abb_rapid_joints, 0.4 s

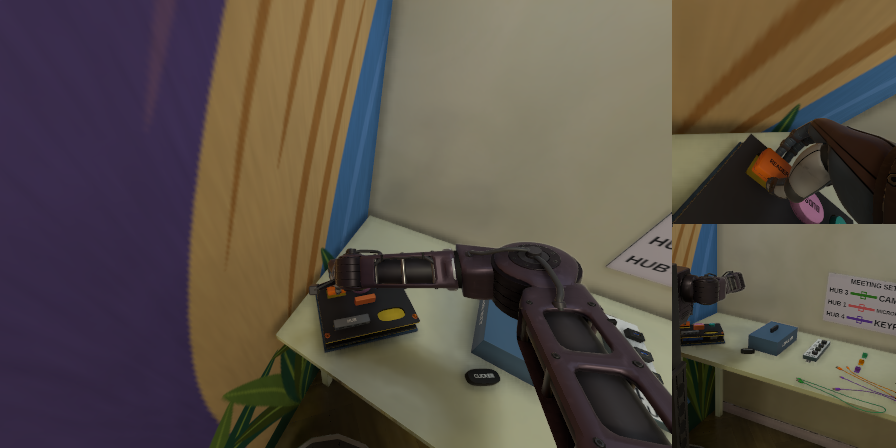R joints 85 8 -110 98 43 -59 82, 475 123 867, -1 0 -100, 88 47 0, 25, tips 12 19 104, 19 57 105, 5 57 105, -9 36 47, -18 35 43. Torso joints 662. Base. Camera 133 22 1392, 73 21 -65, 28 -96 0
MoveAbsJ [85.3,8.1,-110.1,98.2,43.0,-58.9,81.8], vmax, fine, tool0;
g_MoveTo 25.3;
Set_thumb [12.2,19.4,104.3];
Set_index [19.5,57.3,105.0];
Set_middle [5.4,57.4,105.1];
Set_ring [-8.9,35.7,46.9];
Set_little [-18.3,34.8,43.0];
Set_torso [662.4];
Set_base [0.0,0.0,0.0];

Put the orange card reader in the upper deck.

MoveAbsJ [84.8,7.8,-110.4,98.3,41.7,-59.7,82.7], vmax, fine, tool0;
g_MoveTo 10.7;
Set_thumb [12.7,33.3,100.6];
Set_index [18.8,50.6,103.3];
Set_middle [4.6,50.8,102.9];
Set_ring [-9.1,35.9,46.4];
Set_little [-18.0,34.8,43.2];
Set_base [0.1,0.0,0.0];
